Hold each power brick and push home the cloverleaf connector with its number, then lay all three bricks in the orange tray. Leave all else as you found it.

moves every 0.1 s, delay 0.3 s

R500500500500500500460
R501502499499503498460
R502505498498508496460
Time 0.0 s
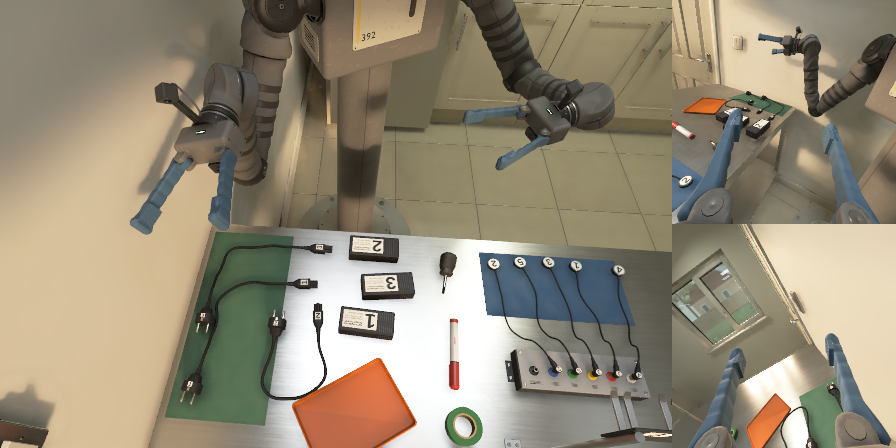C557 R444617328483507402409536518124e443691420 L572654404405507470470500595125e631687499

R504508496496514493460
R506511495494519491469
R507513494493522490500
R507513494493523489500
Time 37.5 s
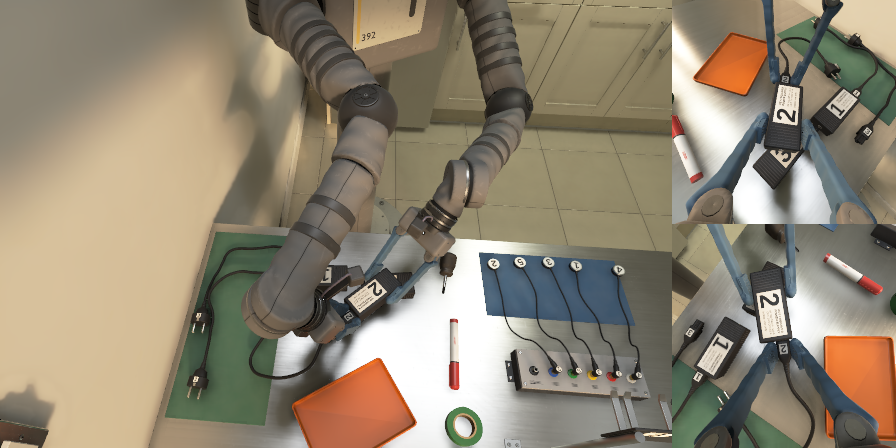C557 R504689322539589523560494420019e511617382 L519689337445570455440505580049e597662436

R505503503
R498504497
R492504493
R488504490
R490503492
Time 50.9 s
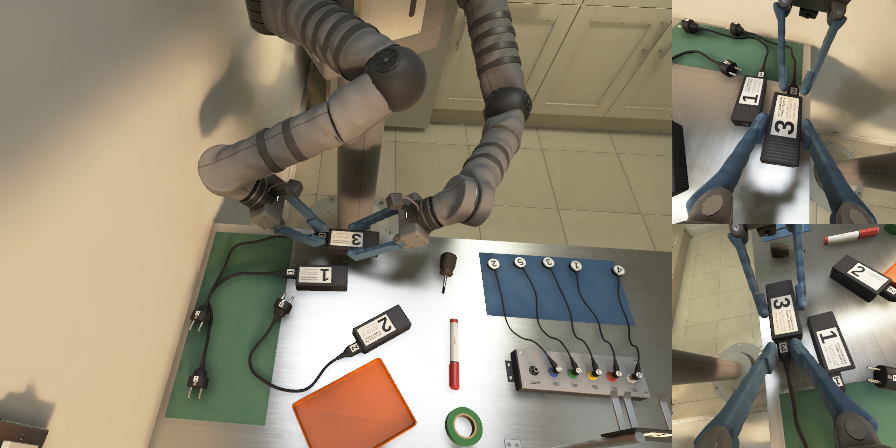C557 R490690369564576494489501401019e522605389 L506691365423564505507500600049e596661435

R503500499
hold
hold
R499498500 L502501500
R492488499500499500500 L507504501500499500500
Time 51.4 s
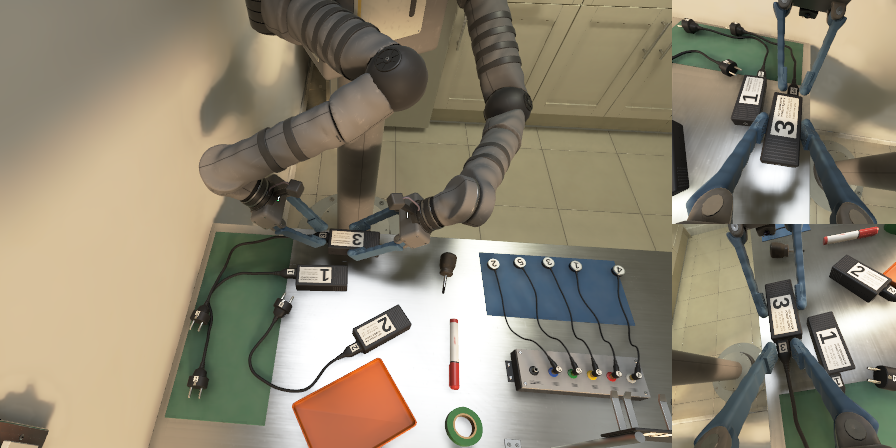C557 R490690369564577493489501401031e522605390 L507691365424564506508500600049e596661434

R485478496500497499500 L512510502
R488475484500493499500 L512517502500498501500
R497480472500487498522 L509523502
R509489460500482497500 L505521501
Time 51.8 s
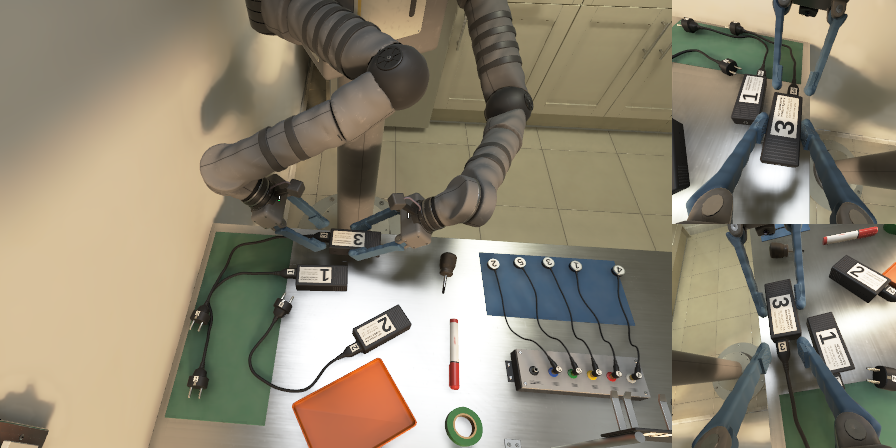C557 R490689369564577493489501401041e522604390 L508691365424564506508500600049e597661435

R517495454500479497500 L503517500500500500515
R517498458500482497500 L501510500
R514500468500486498500e490506493 L500506500
R509500481
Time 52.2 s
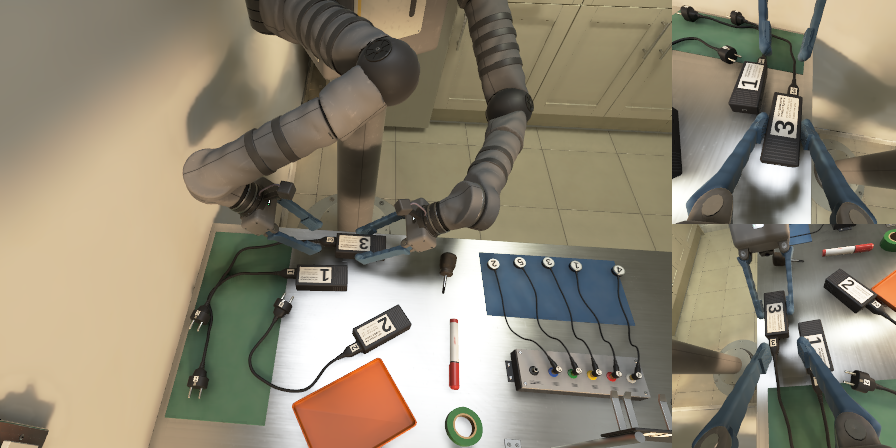C557 R488683362565576501500501400041e517600387 L511697366423564504506500600049e599664437

hold
hold
hold
hold
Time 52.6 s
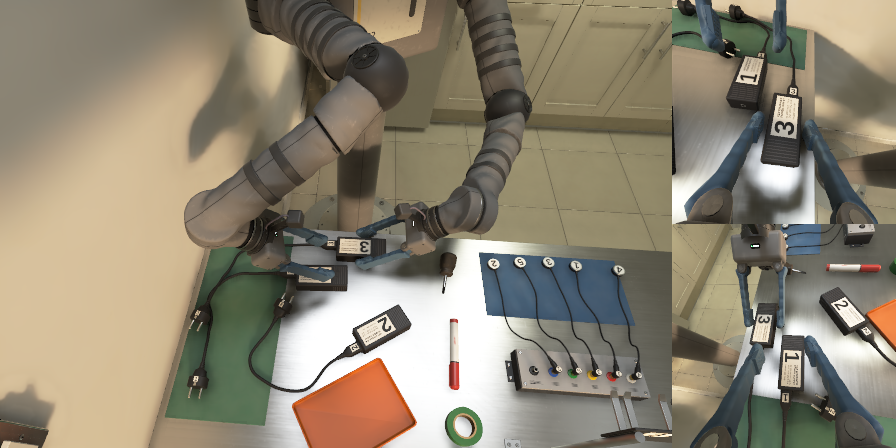C557 R493682350566574513518502402063e513601384 L511700366423564504506500600064e598664438

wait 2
L500496500
R501500499500499500500 L501490500
R506501493500498500500 L502480502
R513503485500495499500 L505472505
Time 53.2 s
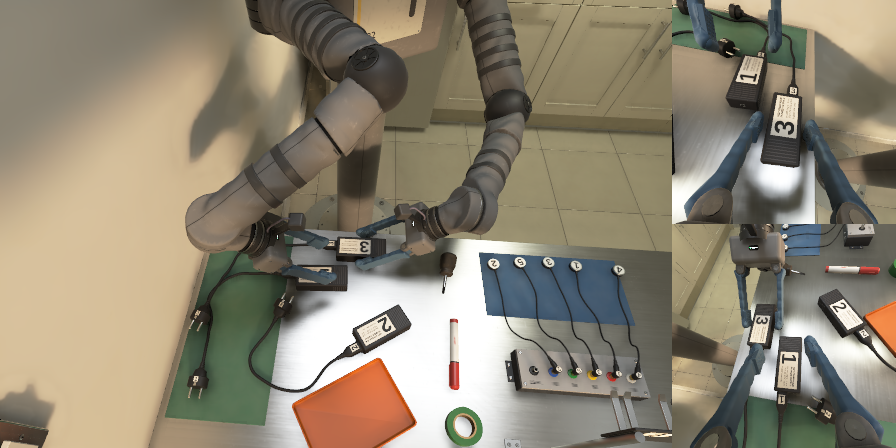C557 R493682349566574513518501402063e513602384 L511700366423564505506500600064e598664438

R524505473500492499500 L513468513
R534507462500489498500 L522468522e529501511
R542508453500486498500 L534474533e540507522
R546509449500485498500 L542480542e546511530
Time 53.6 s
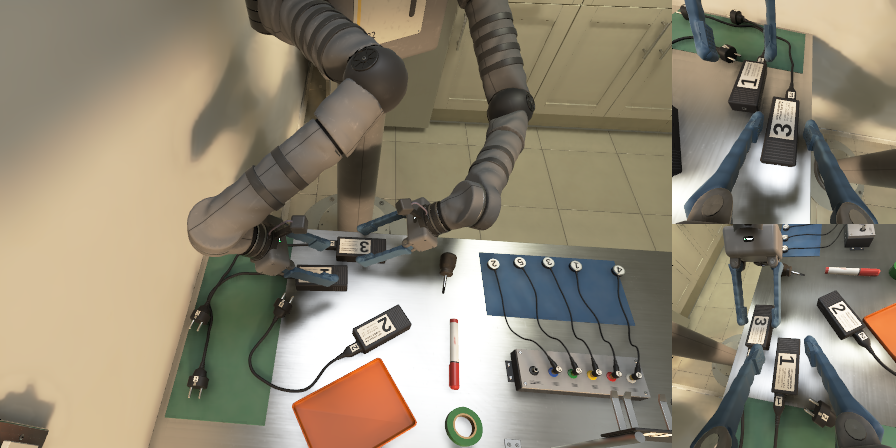C557 R495683348566574515520501402063e513602384 L511695367423564504506500600064e600663437

R545508449500486498500 L545486546e548511535
R542508454499487498500 L543489544
R532506464499490498500 L534492535
R523504474499494498500 L524494525
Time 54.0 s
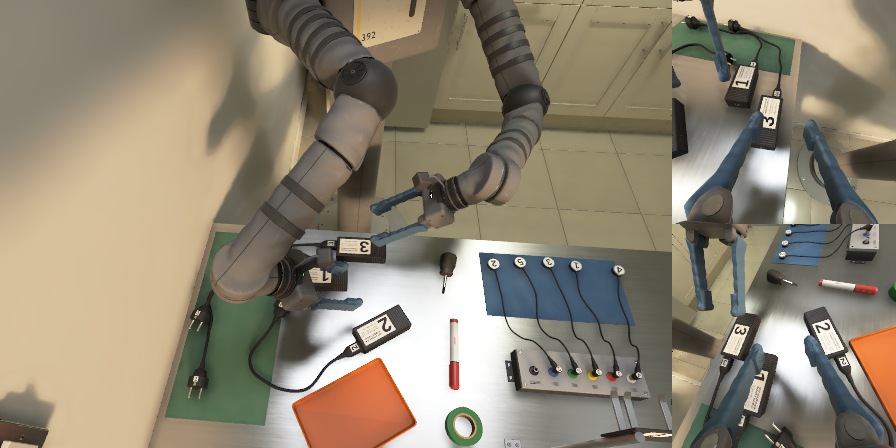C557 R506685335565572525534502406063e509606381 L520686375424564504506501600064e611664443

L514497514
R506501493499499499500
L502500503
hold
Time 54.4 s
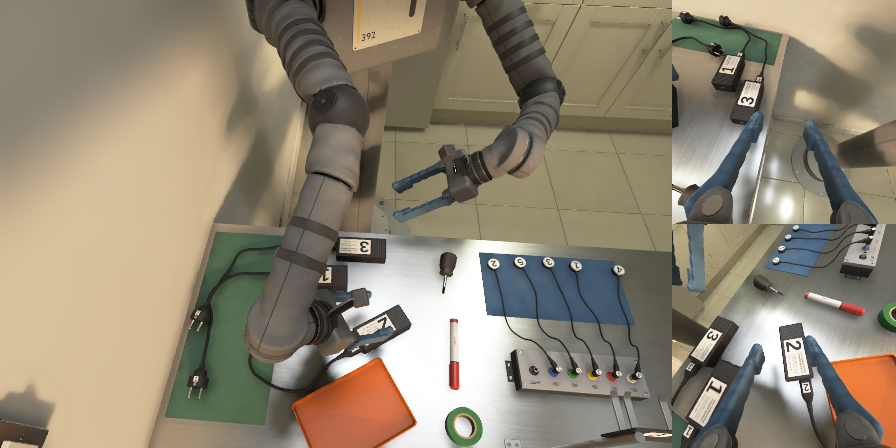C557 R518687322562571534547502412063e498614376 L532683387423564503505501600064e624667452

hold
hold
R501506500
R502513501
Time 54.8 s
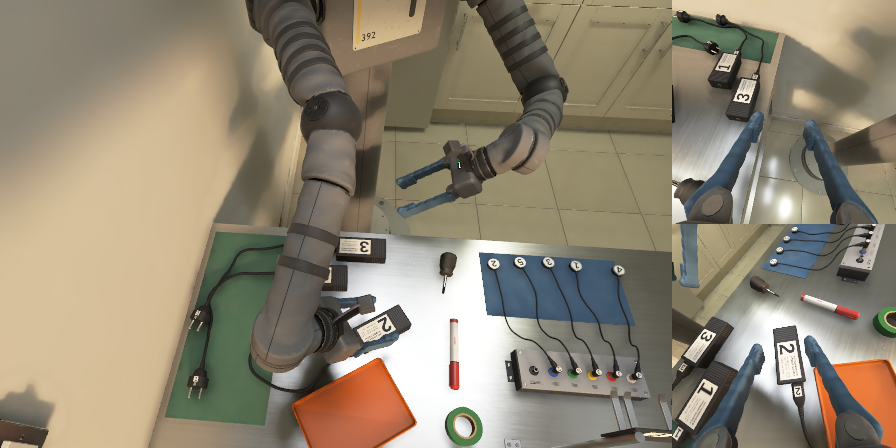C557 R519688320562571534547501412063e496615375 L534683389423564504506500600064e625667454

R504523502
R505529503
R505527503500501500500
R504520502500501500460
R502512501499501500460
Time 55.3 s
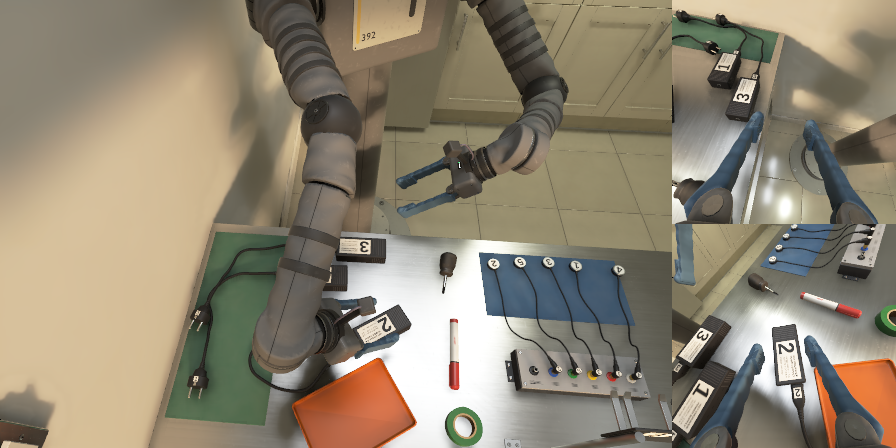C557 R520691321562571534547500412063e496617376 L534683389423564505506500600064e625667454

R501506500499500500460
R500503500500500500500
R500501500500500500460
R500501500500500500490
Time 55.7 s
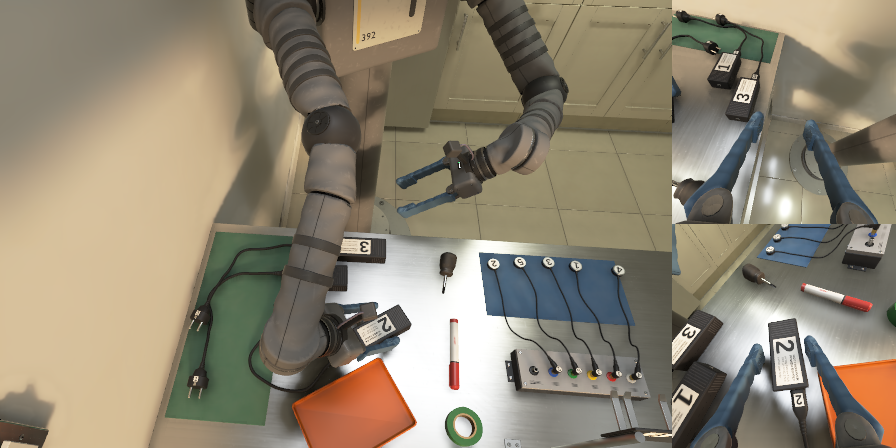C557 R521698321562571533547500412063e496622376 L534683389423564505506500600064e625667454

R500501500500500500490
R500501500500500500490
hold
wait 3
R500497500
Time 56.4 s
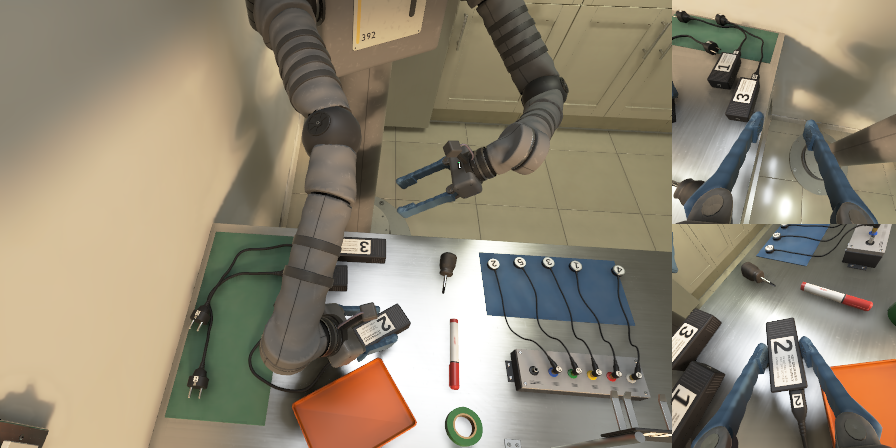C557 R521698321562571533547500412049e496623376 L534683389423564505506500600064e625667454

R500491500
R500481499500501500500
R499473497500503500500
R496472492500508500500
R493476487500512500500
R489484481500518500500
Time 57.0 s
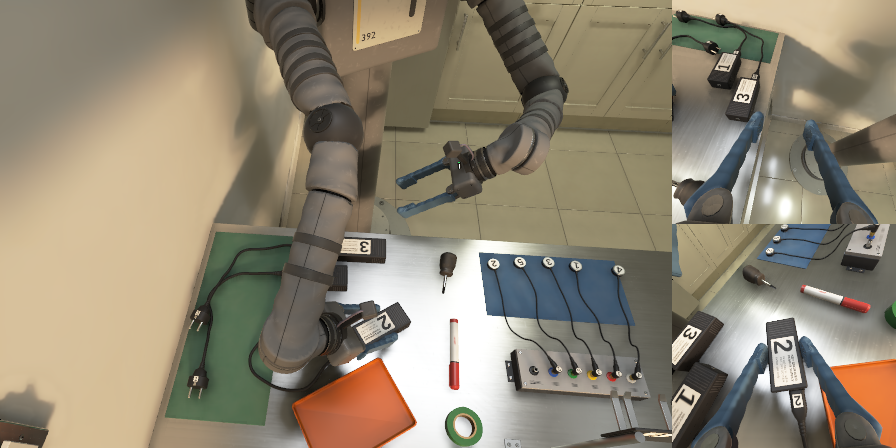C557 R521696321563571533546500411049e497621376 L534683389423564505506500600064e625667454

R487492476500522500500
R485497473500525500500
R484500472500526500500
R484501472500526500500
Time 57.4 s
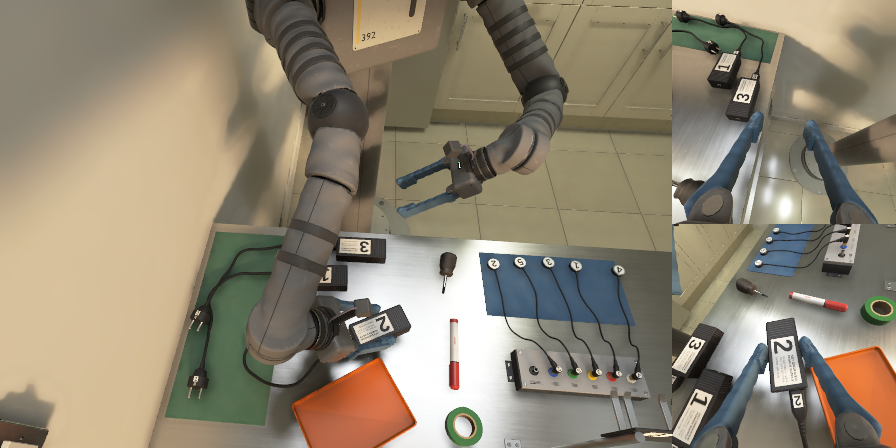C557 R519689317567571524534500406049e499615376 L534683389423564505506500600064e625667454

R483501472500527501500
R484501472500527501500
R483501472500527501500
R483502472500527500500
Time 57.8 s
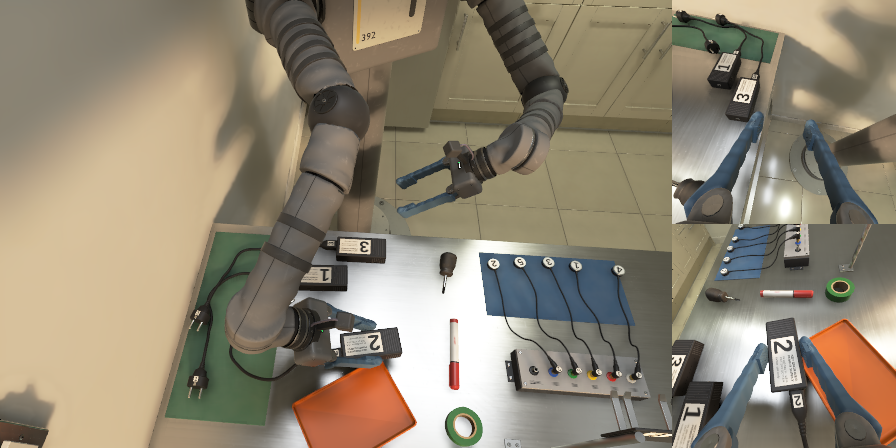C557 R514689308571571505506500400049e499613377 L534683389423564505506500600064e625667454

R483502472500527500500
R482502472500527500500
R483501472500527501500
R482501472499527501500
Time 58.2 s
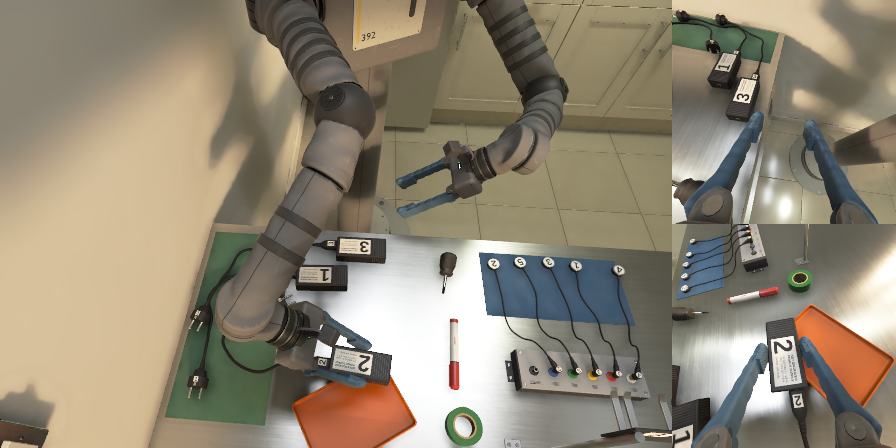C557 R509689299569571484477500403049e502613377 L534683389423564505506500600064e625667454

R482501472499527501500
R482502472499527500500
R482501473500527500500
R482501473500526500500
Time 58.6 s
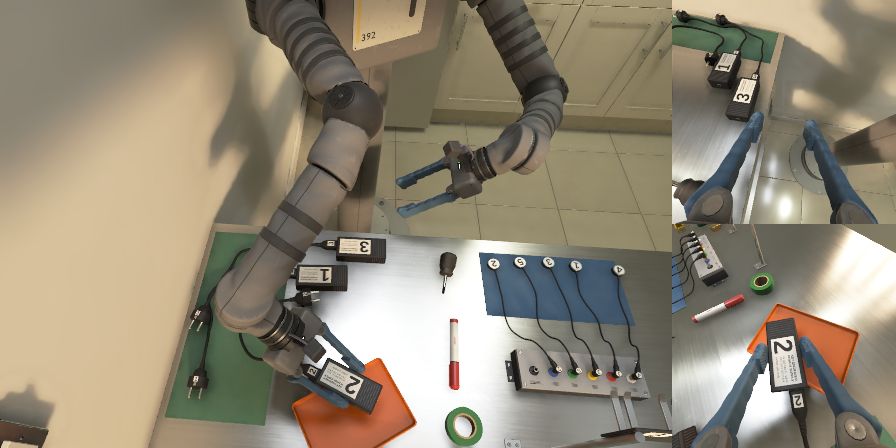C557 R503690290561571465450500414049e505613379 L534683389423564505506500600064e625667454

R482501474500526500500
R483501475500525501500
R485501478499522501500
R489500483499517501500
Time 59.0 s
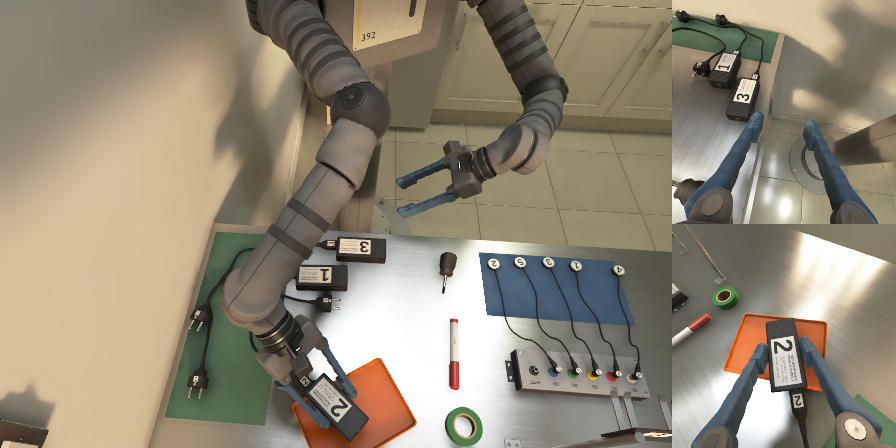C557 R498690282548571449427500432049e508615380 L534683389423564505506500600064e625667454

R493500488499512500500
R496500493500507500500
R498500497
hold
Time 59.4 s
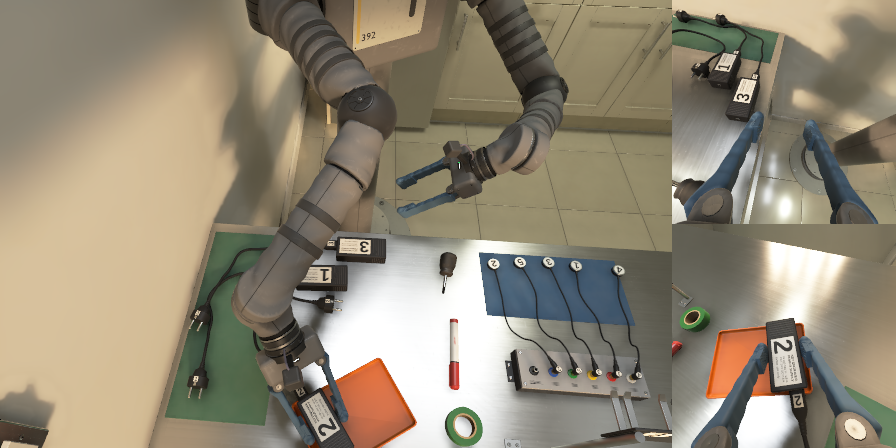C557 R493691275535571439413500450049e511617382 L534683389423564505506500600064e625667454

hold
hold
hold
R500502500500501500500
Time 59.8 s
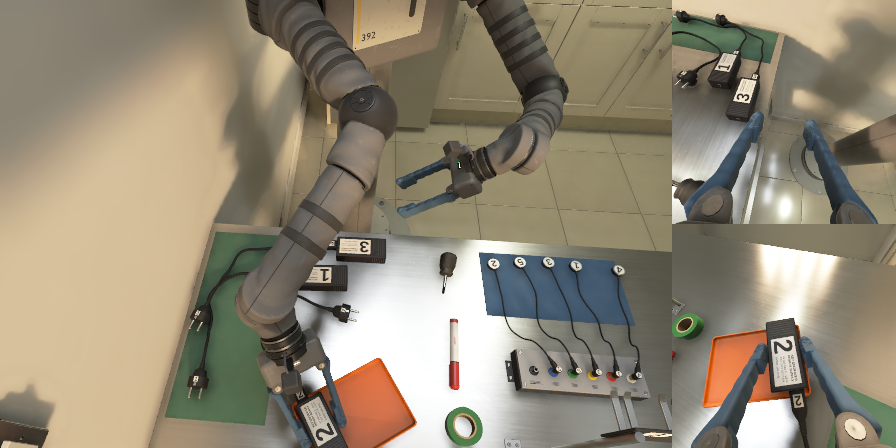C557 R492691273532571437411500454049e511618382 L534683389423564505506500600064e625667454

R500506500
R500511499
R500514499500501500500
R500514499500502500500
R501511499499502500515
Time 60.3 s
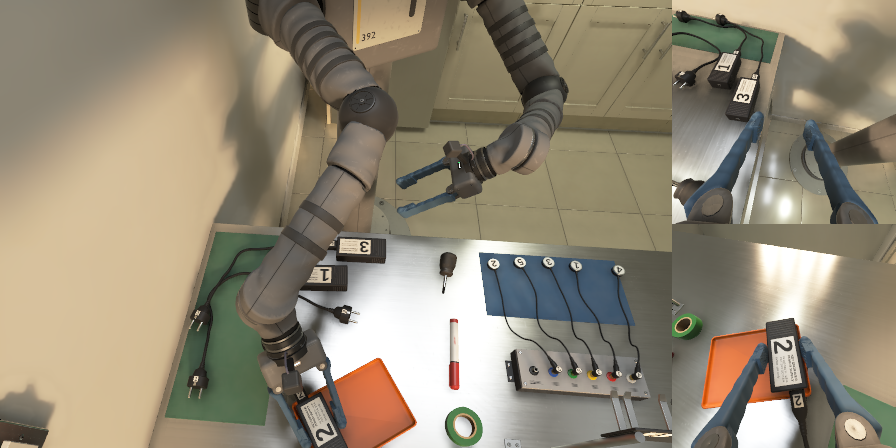C557 R492692273532571437411500455049e511618382 L534683389423564505506500600064e625667454

R501508500
hold
R500502500500500500500
hold
